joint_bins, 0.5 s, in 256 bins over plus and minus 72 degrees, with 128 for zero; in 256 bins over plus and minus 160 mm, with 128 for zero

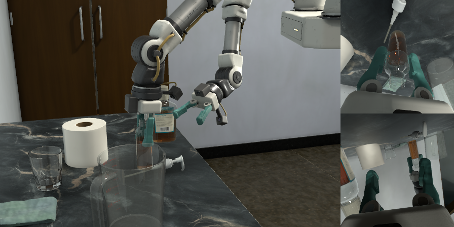R joints -31 83 16 81 -12 -47 -13, 462 236 96, 59 70 -41, -77 64 0, 72. L joints 24 79 -6 50 8 45 -2, 554 432 105, 8 4 -100, -47 88 0, 35. Torso joints 757. Camera 419 1305 417, 8 -96 -28, -100 -8 -2

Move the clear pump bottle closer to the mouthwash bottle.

128 128 128 128 128 128 128 254 114 111 131 163 126 110 127 94 128
